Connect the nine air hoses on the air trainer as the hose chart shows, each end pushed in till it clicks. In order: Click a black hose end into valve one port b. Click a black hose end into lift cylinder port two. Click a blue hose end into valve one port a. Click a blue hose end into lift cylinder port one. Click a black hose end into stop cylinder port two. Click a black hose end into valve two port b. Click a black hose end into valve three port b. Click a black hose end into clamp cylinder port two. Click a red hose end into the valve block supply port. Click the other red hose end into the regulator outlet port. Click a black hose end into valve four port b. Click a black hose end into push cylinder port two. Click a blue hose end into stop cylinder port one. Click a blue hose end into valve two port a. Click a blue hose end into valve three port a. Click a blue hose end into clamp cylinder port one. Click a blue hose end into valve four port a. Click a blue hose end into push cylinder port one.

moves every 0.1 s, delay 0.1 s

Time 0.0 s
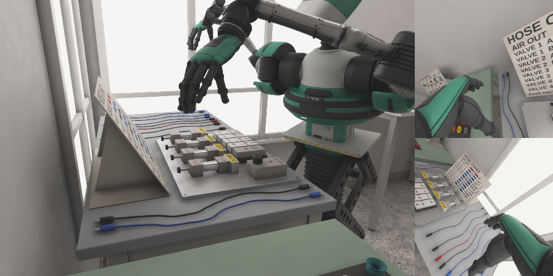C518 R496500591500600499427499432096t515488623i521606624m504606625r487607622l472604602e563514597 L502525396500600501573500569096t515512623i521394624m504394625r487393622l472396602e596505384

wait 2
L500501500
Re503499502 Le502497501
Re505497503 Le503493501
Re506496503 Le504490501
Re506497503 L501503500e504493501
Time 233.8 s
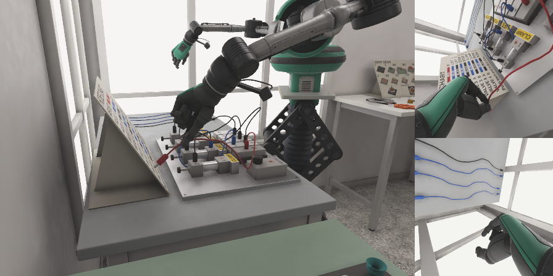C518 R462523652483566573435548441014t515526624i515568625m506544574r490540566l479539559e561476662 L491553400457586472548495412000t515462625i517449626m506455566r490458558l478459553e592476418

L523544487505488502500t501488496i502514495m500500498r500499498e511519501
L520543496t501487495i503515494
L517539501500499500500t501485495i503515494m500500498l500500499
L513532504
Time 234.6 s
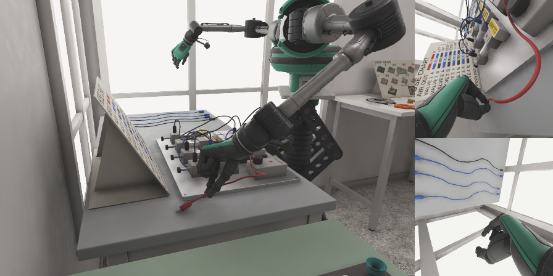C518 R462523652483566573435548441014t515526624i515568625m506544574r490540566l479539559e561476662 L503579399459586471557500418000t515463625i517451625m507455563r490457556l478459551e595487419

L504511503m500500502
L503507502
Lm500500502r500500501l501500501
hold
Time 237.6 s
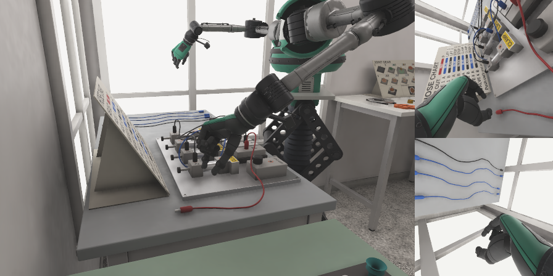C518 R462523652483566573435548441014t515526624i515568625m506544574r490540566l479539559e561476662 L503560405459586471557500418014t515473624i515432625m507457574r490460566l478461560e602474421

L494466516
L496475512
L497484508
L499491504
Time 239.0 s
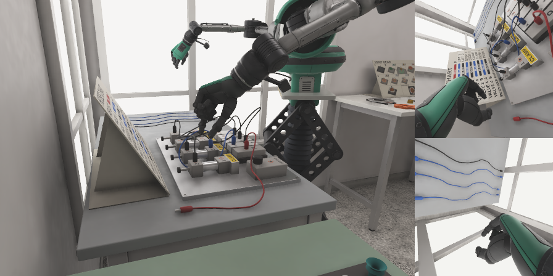C518 R460524648481566572436548439014t515526624i515568625m506544574r490540566l479539559e557476660 L505545409460587470559499419014t515473624i515432625m507457574r490460566l478461560e611466423

B486508558
B484509567
B482509572
B481509574
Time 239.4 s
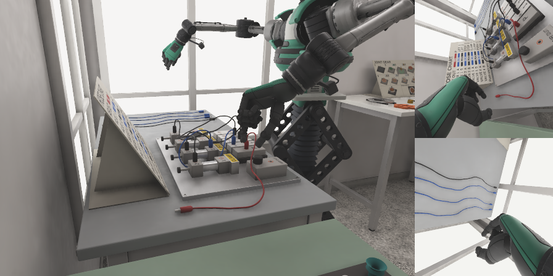C518 R450523618468566568448548429014t515526624i515568625m506544574r490540566l479539559e542476647 L536545391466587464572500431014t515473624i515432625m507457574r490460566l478461560e639466424

B482509573
B484509568
B486508558
B488506546
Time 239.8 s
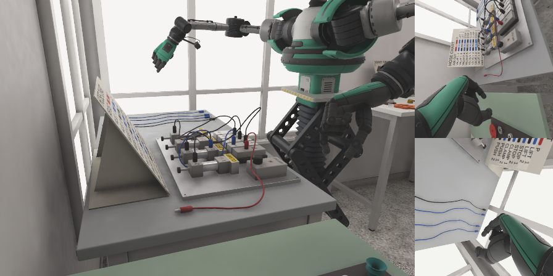C518 R444523584455566560463548420014t515526624i515568625m506544574r490540566l479539559e530476630 L574545378473587458585500447014t515473624i515432625m507457574r490460566l478461560e667466431

B492504531
L499499501500499500500 B496502516
hold
hold
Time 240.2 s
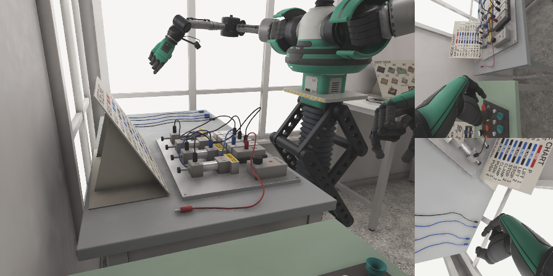C518 R444523570451566557469548418014t515526624i515568625m506544574r490540566l479539559e527476625 L590545375477587456589500454014t515473624i515432625m507457574r490460566l478461560e676466434

hold
hold
hold
hold
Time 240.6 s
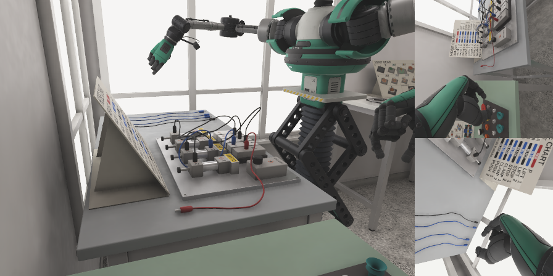C518 R444523570451566557469548418014t515526624i515568625m506544574r490540566l479539559e527476625 L589545375477587456589500454014t515473624i515432625m507457574r490460566l478461560e676466434

hold
hold
R501500497498501499500 L498500499501504503500
R505501493495501498500 L495501497501509506500
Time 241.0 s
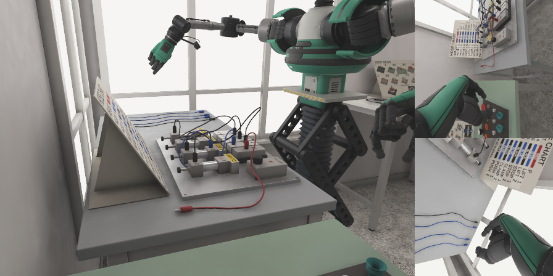C518 R444523570451566557469548418014t515526624i515568625m506544574r490540566l479539559e527476625 L589545375477587456589500454014t515473624i515432625m507457574r490460566l478461560e676467434

R513503482492502497500 L486504495501514509500
R520505471490503496500 L476507493501518511500
R525507461490503495500 L465509494500518512500
R528509457490502495500 L458510495499516511500
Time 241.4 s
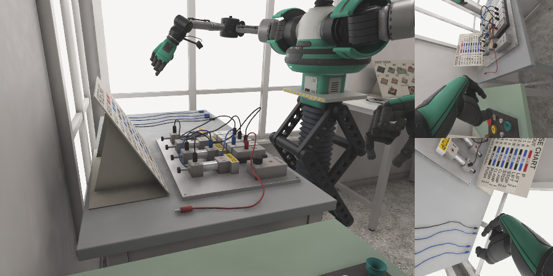C518 R450525561456575550468539414014t515526624i515568625m506544574r490540566l479539559e526477624 L581547373456582464576513436014t515473624i515432625m507457574r490460566l478461560e671480427

R529509456490502495500e493500488 L455510498499514509500
R530510456490502495500e493500487 L455509501498513507500
R531510456491503496500 L455509503497511507500
R531509456491503496500 L454510505497510506500
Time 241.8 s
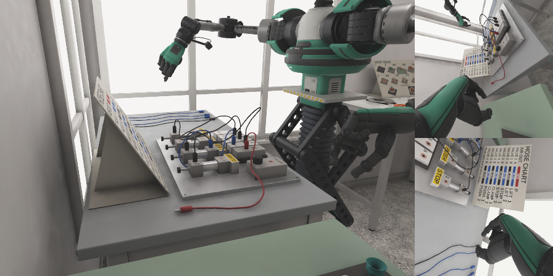C518 R463530542463584540468529410014t515526624i515568625m506544574r490540566l479539559e523478619 L562551373440575473559520422014t515473624i515432625m507457574r490460566l478461560e657486416

R530509456491502496500 L454511506497509505500
R530510456491502496500 L453511507496508505500
R530509456492502496500e491503477 L452511509496507504500
R530509456492502496500e492502477 L451512510495507503500
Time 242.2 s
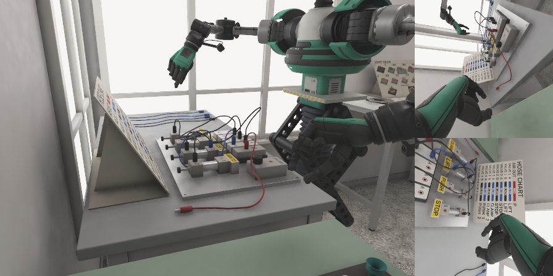C518 R476534524469590531466520408014t515526624i515568625m506544574r490540566l479539559e519480610 L542555376431569478547520414014t515473624i515432625m507457574r490460566l478461560e639487409

R530509456491502497500 L451512512495506502500
R531510456491502496500 L450512514495506502500
R531510457491502496500 L450514516494506501500e451505499
R529509458490502496500 L449514517493505501500
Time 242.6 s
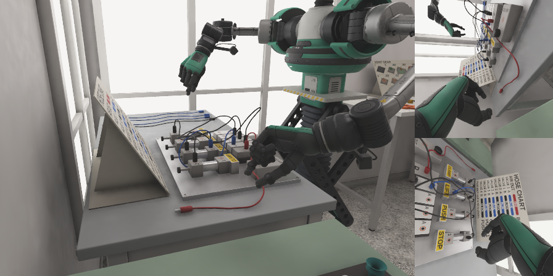C518 R489538505475595521464511407014t515526624i515568625m506544574r490540566l479539559e516483599 L521560381427565481538516409014t515473624i515432625m507457574r490460566l478461560e619489407

R528509459490502496500e496510475 L450515517493504500500
R527508462490503496500e498511476 L453518519493504499500
R523507468490503496500e499511482 L460519518493503498500
R518504475490502496500e500509488 L468519517494503498500
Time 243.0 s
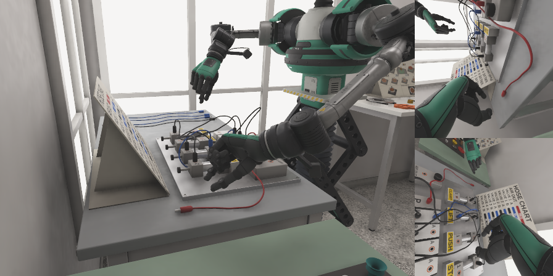C518 R500542488482598509460501408014t515526624i515568625m506544574r490540566l479539559e515488589 L500567388426564480532506405014t515473624i515432625m507457574r490460566l478461560e600493411

R511504486493501497500e500508496 L481519511496501498500
R505501494495501498500 L491513506
R501500498 L498507501499500500500
L500503501
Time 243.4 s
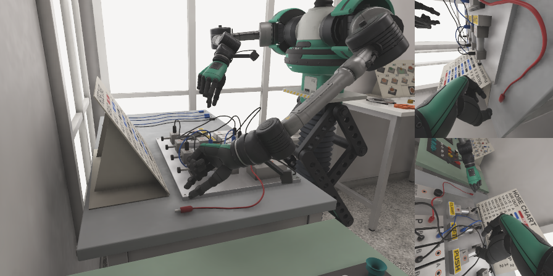C518 R504543482486599500458494409014t515526624i515568625m506544574r490540566l479539559e515490588 L493574392427565478530501405014t515473624i515432625m507457574r490460566l478461560e594497414

hold
L500500500
L500500500
hold
hold
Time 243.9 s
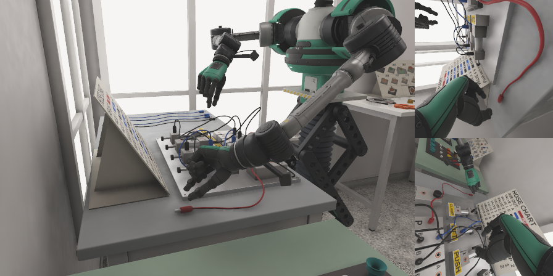C518 R504543482485599500458494409014t515526624i515568625m506544574r490540566l479539559e515490588 L493575392427565478530501405014t515473624i515432625m507457574r490460566l478461560e593497414

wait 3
R501500499
L501499500
hold
hold
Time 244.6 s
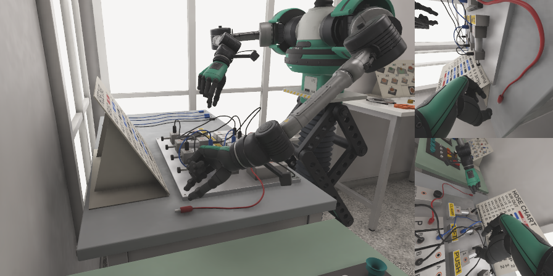C518 R504543481485599500458494409014t515526624i515568625m506544574r490540566l479539559e515490588 L493575392427565478530501405014t515473624i515432625m507457574r490460566l478461560e594497414

hold
L500504500
L499510501500499500500
L499516501
L500519501500499500500
